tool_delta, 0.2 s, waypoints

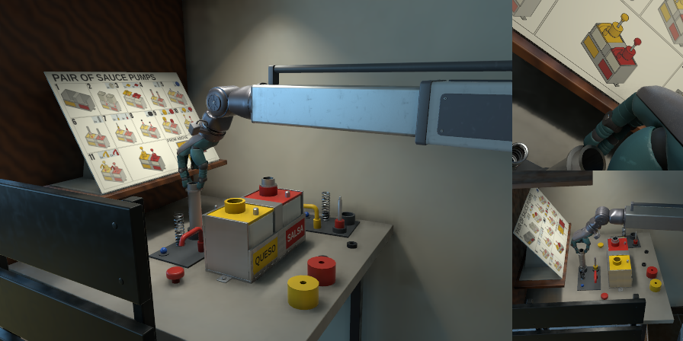R -164 238 956, 0 100 1, -77 -1 63, 28, tips 15 24 122, 24 65 123, 7 68 123, -8 32 78, -18 32 70. Base. Camera 388, -1 22 98, 100 3 0

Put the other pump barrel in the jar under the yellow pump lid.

R500500500500500500498t500499500i500499500m500495500r500500499l500500501 B500500500
